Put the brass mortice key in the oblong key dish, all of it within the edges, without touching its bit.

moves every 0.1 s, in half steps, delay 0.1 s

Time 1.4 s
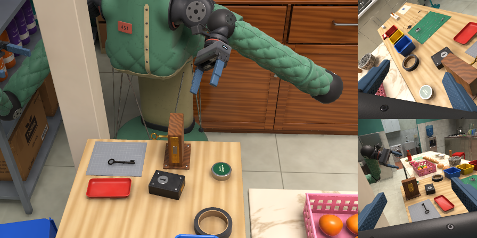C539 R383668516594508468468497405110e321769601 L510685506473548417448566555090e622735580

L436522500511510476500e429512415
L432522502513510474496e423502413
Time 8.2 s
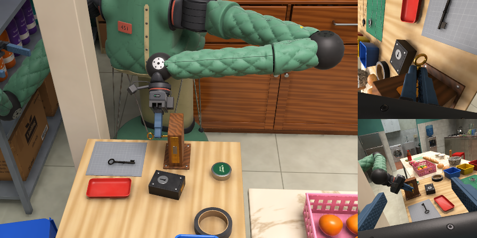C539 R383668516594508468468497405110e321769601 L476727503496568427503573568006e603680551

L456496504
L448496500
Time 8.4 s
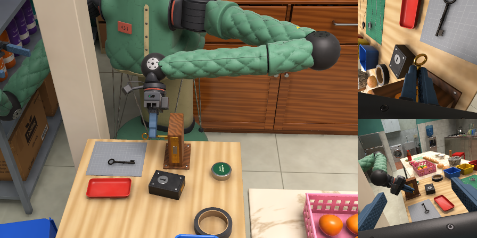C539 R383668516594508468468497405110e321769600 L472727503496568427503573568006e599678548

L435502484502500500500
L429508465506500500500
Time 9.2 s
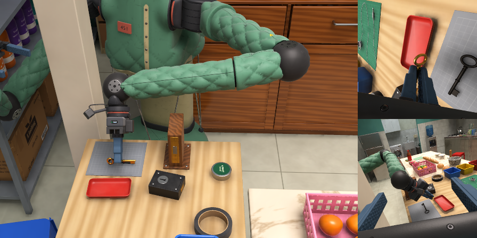C539 R383668516594508468468497405110e321769601 L447734479500577437501563577006e571677530

L462510445508498500500
L475504463504498502500
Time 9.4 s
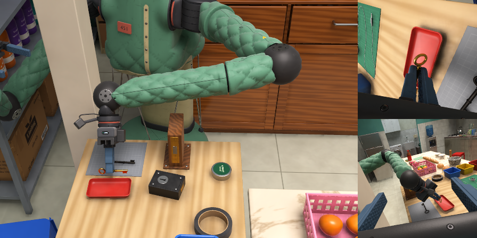C539 R382668516594508468468497405110e321769601 L443736472501580439501561580006e566677528

L487500482
L498498496500500500500
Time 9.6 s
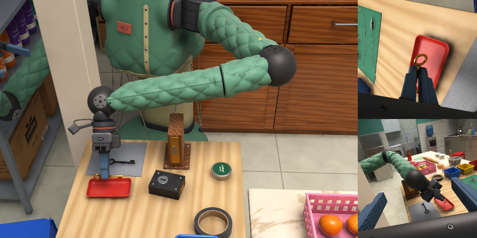C539 R382668516594508468468497405110e321769601 L441736470500580440500560580006e564677527

hold
hold
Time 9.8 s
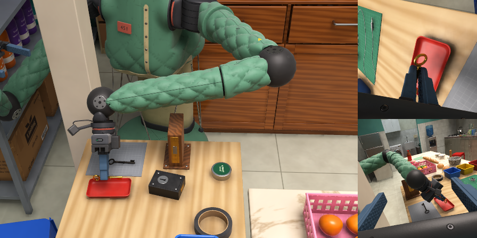C539 R383668516594508468468497405110e321769601 L441736470500580440500560580006e564677527

L500508502
L500520502
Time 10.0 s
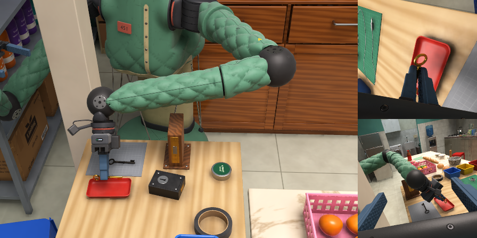C539 R382668516594508468468497405110e321769601 L441737470500580440500560580006e564678527

L500526502
L500522504
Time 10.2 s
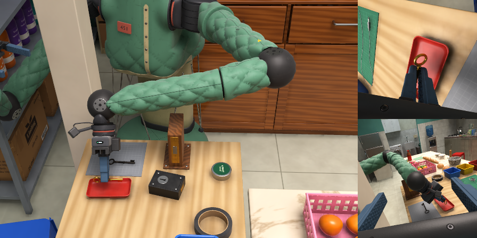C539 R382668516594508468468497405110e321769601 L441740470500580440500560580006e564679526

L500518504
L500514502
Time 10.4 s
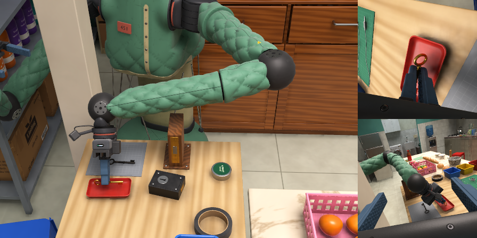C539 R382668516594508468468497405110e321769601 L441742470500580440500560580006e564680526

hold
L500500502
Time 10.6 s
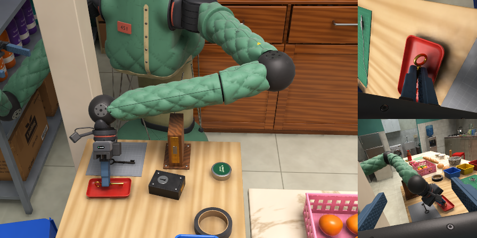C539 R382668516594508468468497405110e321769601 L441744470500580440500560580006e564681526

L500496502498500502500
hold
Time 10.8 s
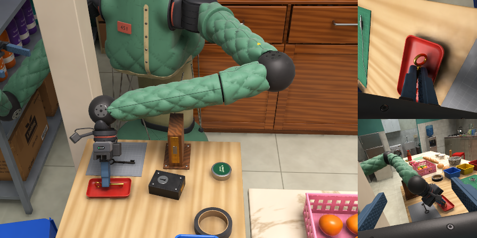C539 R382668516594508468468497405110e321769601 L441744470500580440500560580006e564681526

L500496502500500500500
hold
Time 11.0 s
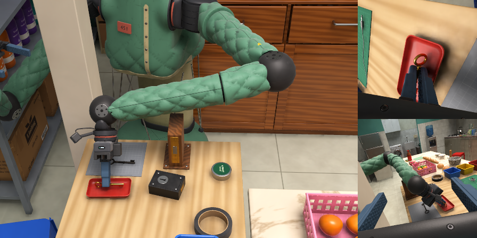C539 R383668516594508468468497405110e321769601 L441744470500580440500560580006e564681526

hold
L500496502500500500510
L500496502500500500508
hold
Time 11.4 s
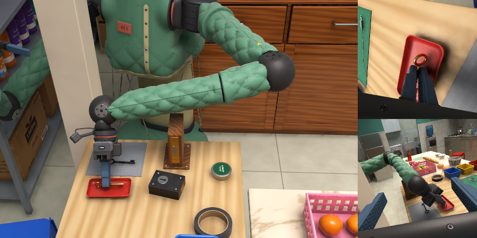C539 R382668516594508468468497405110e321769601 L441744470500580440500560580006e564681526

hold
L498494504
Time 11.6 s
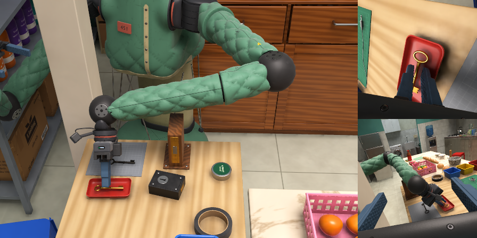C539 R382668516594508468468497405110e321769601 L441744470500580440500560580014e564681526

L498484512
L501470520500500500513
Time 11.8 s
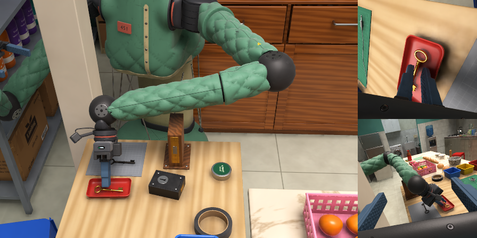C539 R382668516594508468468497405110e321769601 L441743470500580440500560580014e564681526

L503450524
L503434526500500500532e498472504
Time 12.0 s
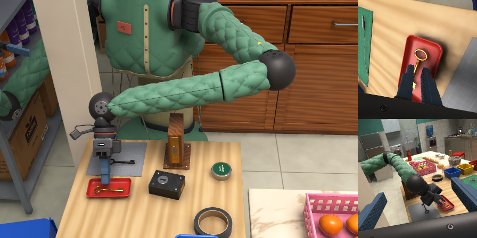C539 R382668516594508468468497405110e321769601 L441741472500580440500560580014e565680527

L505418524e500466506
L507408522500500500517e502464508
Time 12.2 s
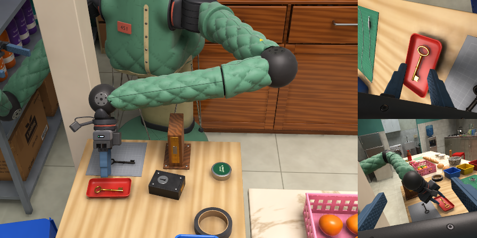C539 R383668516594508468468497405110e321769601 L442733475500580440500560580046e566675528

L509406522e504464510
L509414520500500500507
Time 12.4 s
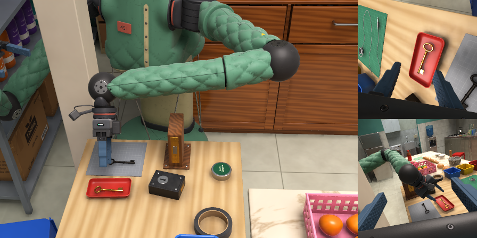C539 R382668516594508468468497405110e321769601 L442723477500580440500560580063e568670530

L505434516
L502456512
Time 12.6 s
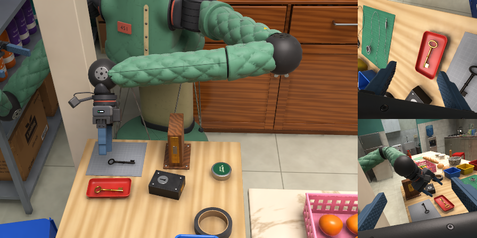C539 R382668516594508468468496405110e321769600 L443715479499580440500560580070e569667531

L500476506
L500490502
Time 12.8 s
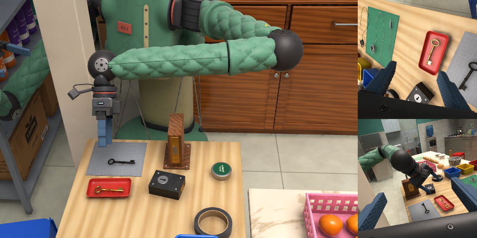C539 R382668516594508468468497405110e321769600 L444711479500580440500560580070e569666531

hold
hold
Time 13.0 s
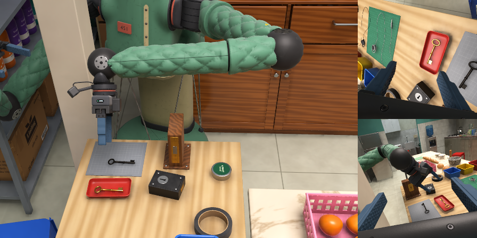C539 R382668516594508468468497405110e321769600 L444711479500580440500560580070e569666531

hold
hold
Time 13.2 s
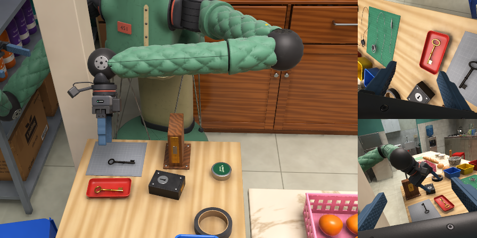C539 R383668516594508468468497405110e321769600 L444711479500580440500560580070e569666531

hold
hold
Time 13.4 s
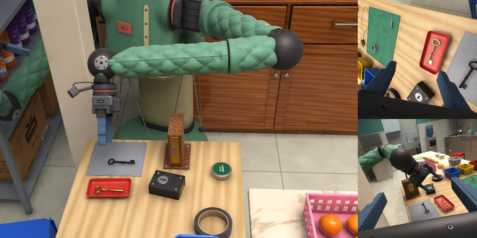C539 R383668516594508468468497405110e321769600 L444711479500580440500560580070e569666531

hold
hold
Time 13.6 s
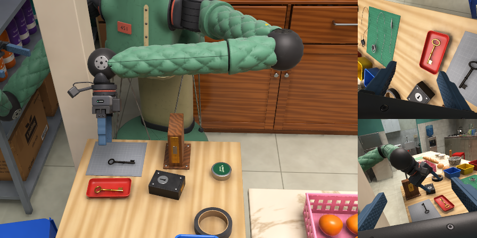C539 R383668516594508468468497405110e321769600 L444711479500580440500560580070e569666531

done
